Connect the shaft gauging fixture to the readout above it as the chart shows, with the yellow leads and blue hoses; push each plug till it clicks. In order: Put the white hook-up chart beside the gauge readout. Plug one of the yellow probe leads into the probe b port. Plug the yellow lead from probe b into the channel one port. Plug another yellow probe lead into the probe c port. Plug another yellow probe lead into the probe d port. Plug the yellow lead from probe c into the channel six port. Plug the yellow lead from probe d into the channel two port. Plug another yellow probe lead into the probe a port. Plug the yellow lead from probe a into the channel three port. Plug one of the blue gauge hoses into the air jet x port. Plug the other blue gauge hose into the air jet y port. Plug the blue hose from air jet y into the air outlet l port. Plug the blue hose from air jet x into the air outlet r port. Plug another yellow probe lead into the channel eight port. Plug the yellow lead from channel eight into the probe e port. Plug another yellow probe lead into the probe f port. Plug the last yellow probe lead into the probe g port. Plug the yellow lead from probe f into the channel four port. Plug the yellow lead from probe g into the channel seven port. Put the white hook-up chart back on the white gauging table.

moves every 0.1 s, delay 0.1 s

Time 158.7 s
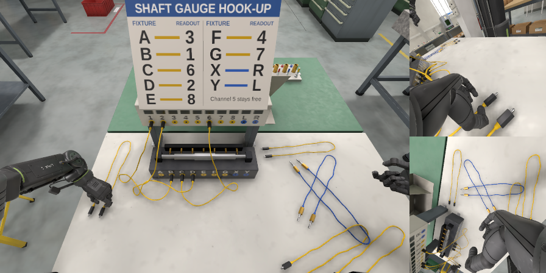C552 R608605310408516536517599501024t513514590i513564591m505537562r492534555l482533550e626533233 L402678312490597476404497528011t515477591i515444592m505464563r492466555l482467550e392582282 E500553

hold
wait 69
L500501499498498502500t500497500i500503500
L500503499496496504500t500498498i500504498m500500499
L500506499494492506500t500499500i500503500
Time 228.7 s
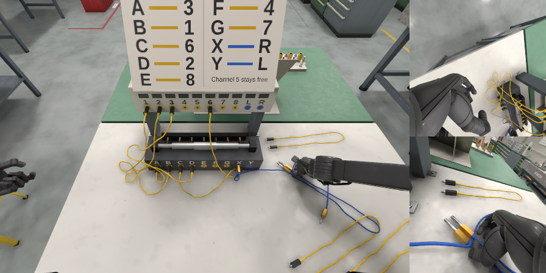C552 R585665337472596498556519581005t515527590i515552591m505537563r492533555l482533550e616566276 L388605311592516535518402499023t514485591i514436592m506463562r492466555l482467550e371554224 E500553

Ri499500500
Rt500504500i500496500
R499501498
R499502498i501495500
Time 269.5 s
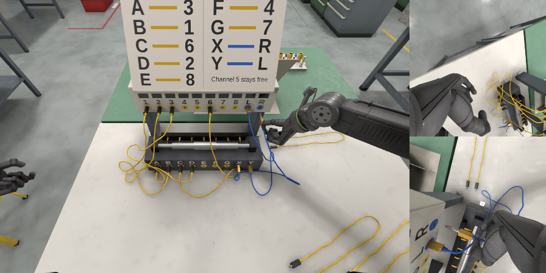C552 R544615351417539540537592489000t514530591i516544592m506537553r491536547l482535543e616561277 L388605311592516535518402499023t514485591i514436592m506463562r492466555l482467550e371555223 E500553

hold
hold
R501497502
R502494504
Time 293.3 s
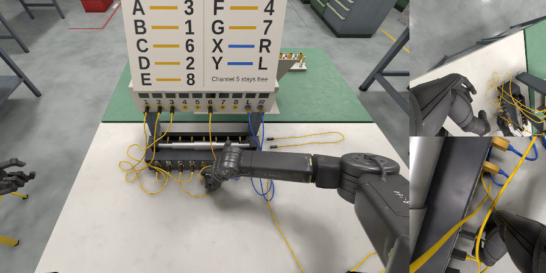C552 R496657332422553533549585478000t511532590i516545592m505538553r491536547l482535543e582589296 L388605311592516535518402499023t514485591i514436592m506463562r492466555l482467550e371555224 E500553

hold
hold
hold
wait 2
R501499498t505510495i503489493m500500501r500500501l500500501 L504497501500504501500
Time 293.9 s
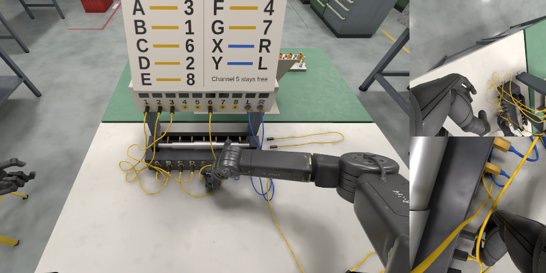C552 R496657332422553533549585478000t511532589i516545592m505538553r491536547l482535543e582589296 L388605311592516535518402499023t514485591i514436592m506463562r492466555l482467550e371555225 E500553

R501500491t503500499i500501497m500499504r500499503l501499503 L508494500501508503500
R500500482t502488501i498514499m500499508r501498507l501498505 L513493500503514504500
R501498475500500500500t501485501i498519500m500500506r500499504 L517494498505518505500e497491511
R506487473t500483501i498518501m500500503 L522495496507521505500e497492513
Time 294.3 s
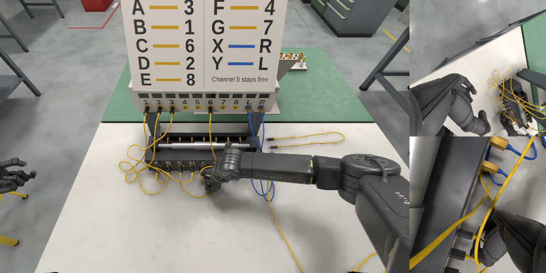C552 R496657327422553533549585478010t513524590i514556591m505536559r492534552l482533547e584589293 L391604310595519525521402495023t514485591i514436592m506463562r492466555l482467550e371554225 E500553

R512473475i499509500m500500503r500500502l500500501 L526495494508523504500
R521460477501500503500t500492500m500500503l500500501 L531497494509524503500
R528451477501500505500 L535498494509525502500
R535447475502501509500r500500502l500500501e551471476 L539500493510525501500
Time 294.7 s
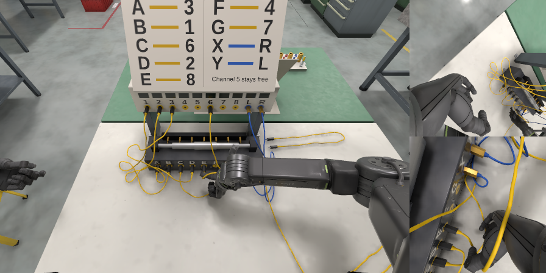C552 R501647320421552534547586479025t514513591i513564591m505537562r492534554l482533548e593586290 L400603308598521502521404481023t514485591i514436592m506463562r492466555l482467550e370552229 E500553

R540447474503502513500t499498499l500500501e557467466 L542501492510525500500
R546449473503502516500l500500501 L545502491510524499500
R550452474503502518500t500500499 L547502490510524498500
R554455476503502519500l500500501 L550503490510524497500
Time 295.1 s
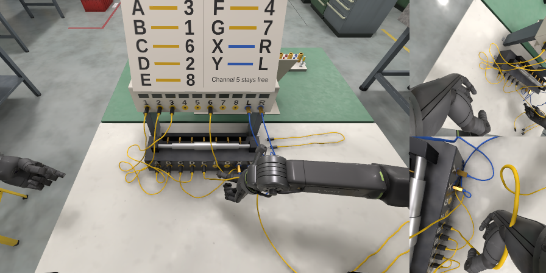C552 R514630312416539537534592480026t514512590i513564591m505537562r492534555l482533549e611575278 L413604305595522478514407466023t514485591i514436592m506463562r492466555l482467550e369551233 E500553

R556459478504501519500t500501499 L553504489509524497500
R559462480504501519500t500501499 L556505489509525497500
R561465482504501519500t500501499 L558506489509524498500
R564468485504501518500t500501500 L560507488510524498500
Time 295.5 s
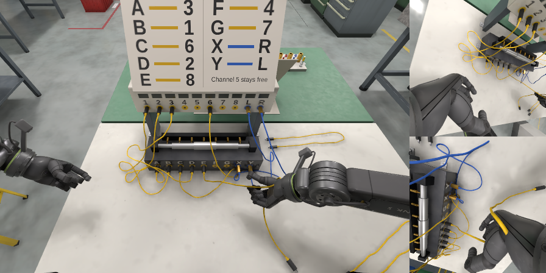C552 R531618306410520539514597483025t514513590i513565591m505537562r492534555l482533550e625559255 L430606301587523456500411455023t514485591i514436592m506463562r492466555l482467550e369550242 E500553

R567470488504502516500t500501500 L561508487510524498500
R570472492504502513500 L563509486510524498500
R572474494505501511500e498469441 L565510486511524499500e511495555
R575476495505500509500t498500500 L567510485512523500500
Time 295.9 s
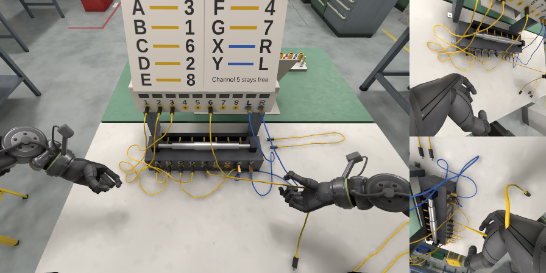C552 R552609302409506541500599485023t515515590i513565591m505537562r492534555l482533550e628544233 L449609297573526437485416447023t514485591i514436592m506463562r492466555l482467550e371549256 E500553

R574479497506499507500 L567511485513523501500
R573483502505499503500t499500501 L566512486513522501500
R572487505505498499500 L564514487514522501500
R572491509505498495500 L563514487515521501500e542496568
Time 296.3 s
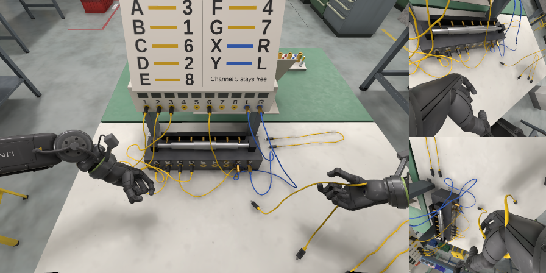C552 R575603303408500540496599491023t513515590i513565591m505537562r492534555l482533550e625540223 L468613293555537425472424442023t514485591i514436592m506463562r492466555l482467550e378548277 E500553

R572495510505498491500 L561514486516521501500
R571499513505498488500 L560514486517520501500
R567503515505497486500 L557515485517520501500
R556508516505497486500 L555516486518519500500
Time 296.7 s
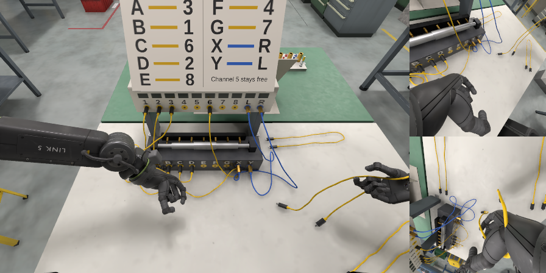C552 R597602306408508538507600496023t513515591i513565591m505537562r492534555l482533550e625541223 L487618288536551422459433438023t514485591i514436592m506463562r492466555l482467550e394547296 E500553

R543510515505498489500 L551515487518518499500
R526509510504499492500 L544514489517516498500
R513505506 L536512490515514497500
R504502501501500498500 L531511491513512497500e539508518
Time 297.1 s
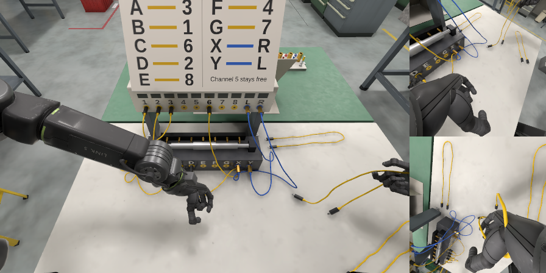C552 R608605310408515537517599501023t513515591i513565591m505537562r492534555l482533550e626542226 L501624284522564426446445436023t514485591i514436592m506463562r492466555l482467550e411549308 E500553

L526510492512511497500
L519507495
L510504497505504499500
R499499500
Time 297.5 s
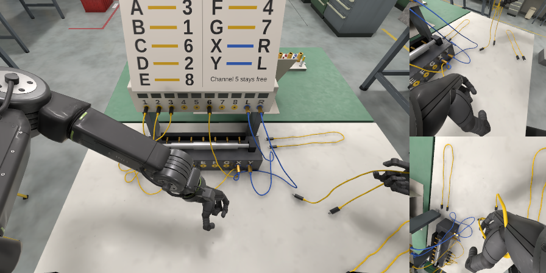C552 R608606310408516537517599501023t513515591i513565591m505537562r492534555l482533550e626542227 L508627283516571431438453437023t514485591i514436592m506463562r492466555l482467550e419551311 E500553

L500500499
hold
hold
hold
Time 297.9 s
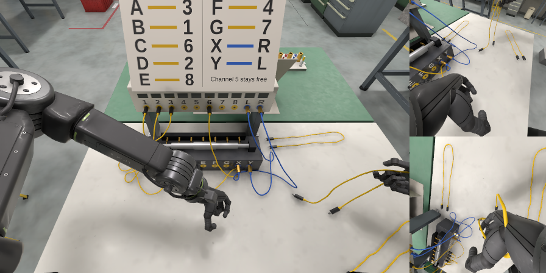C552 R608606310408516537517599501023t513515591i513565591m505537562r492534555l482533550e626542227 L508627283516571432438453437023t514485591i514436592m506463562r492466555l482467550e420551311 E500553

hold
L498500499
R498499499 L497500499
hold
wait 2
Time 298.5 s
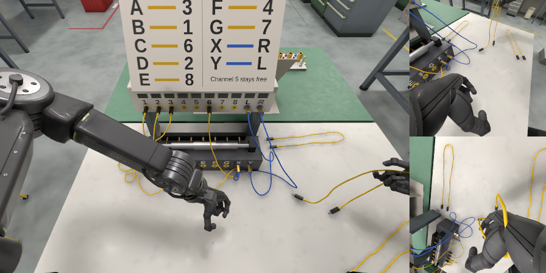C552 R608606310408516537517599501023t513515591i513565591m505537562r492534555l482533550e626542227 L508627283516571432438453437023t514485591i514436592m506463562r492466555l482467550e419551311 E500553

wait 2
B499497500
B494488500
B488475500
B483462500
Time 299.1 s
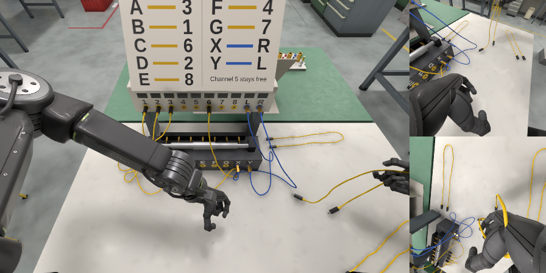C552 R609605310408516537518598500023t513515591i513565591m505537562r492534555l482533550e630542225 L508627282516571431438453437023t514485591i514436592m506463562r492466555l482467550e423551309 E500553

B479453499
B477448499
B476448499
B478452500
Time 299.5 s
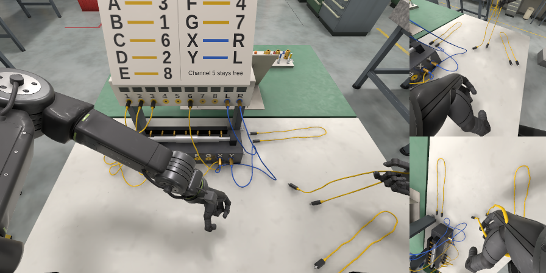C552 R608606310408515537517599501023t513515591i513565591m505537562r492534555l482533550e628542226 L507627283516571432438453437023t514485591i514436592m506463562r492466555l482467550e422551310 E500553

B481459500
B486470500
B492483500
hold
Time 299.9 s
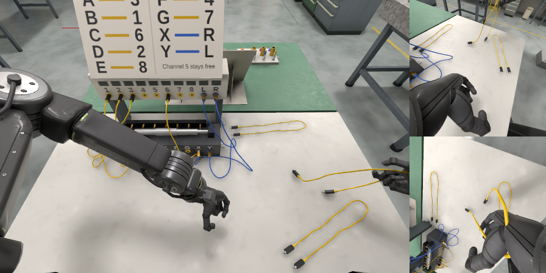C552 R607606311408515537517599501023t513515591i513565591m505537562r492534555l482533550e625542228 L506627283516571432438453437023t514485591i514436592m506463562r492466555l482467550e418551312 E500553

L496500501
hold
hold
hold
